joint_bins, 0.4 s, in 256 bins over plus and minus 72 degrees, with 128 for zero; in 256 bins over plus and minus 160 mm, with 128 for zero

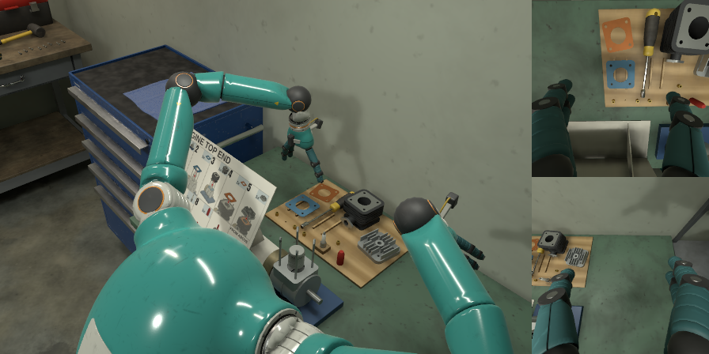R joints 32 123 30 131 -83 67 -30, 463 -253 306, 70 6 -72, 8 -100 0, 126, tips 0 -75 146, 12 74 147, -12 74 147. L joints 149 75 -118 95 -66 73 -52, 566 260 174, 14 -1 -99, -5 -100 0, 126, tips 0 75 145, 12 -74 147, -12 -74 147. Torso joints 381. Base. Camera -290 -567 1017, 52 61 -60, 76 -65 0

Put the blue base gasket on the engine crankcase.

128 128 128 128 128 128 128 255 128 128 128 128 128 128 128 128 128 126 126 128 127 127 127 130 229 128 119 128 128 137 128 128 137 128 128 128 128 128
